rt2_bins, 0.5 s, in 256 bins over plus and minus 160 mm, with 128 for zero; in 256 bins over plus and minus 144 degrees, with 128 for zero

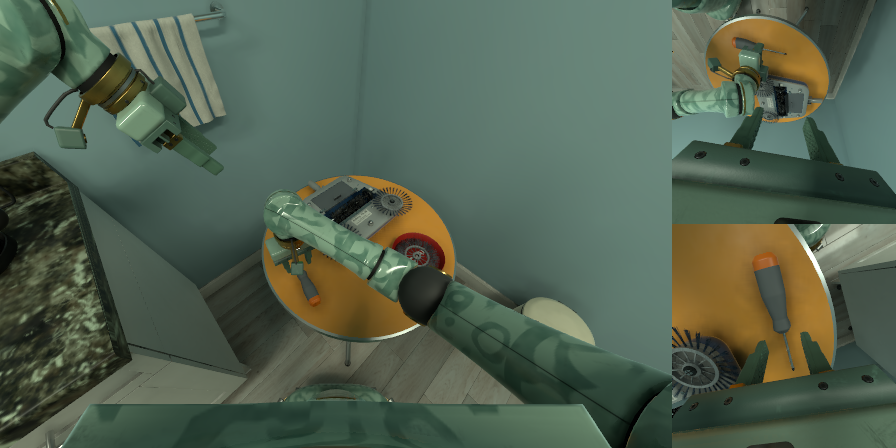R 436 100 801, 0 1 -100, -48 88 1, 46. L 485 218 1100, 21 -40 -89, 88 47 0, 56. Base. Head 0 52. Camera 154 0 1333, 61 0 -79, 0 -100 0

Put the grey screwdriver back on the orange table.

0 112 100 186 128 128 128 104 128 128 128 128 128 128 124 128 128 128 128 128
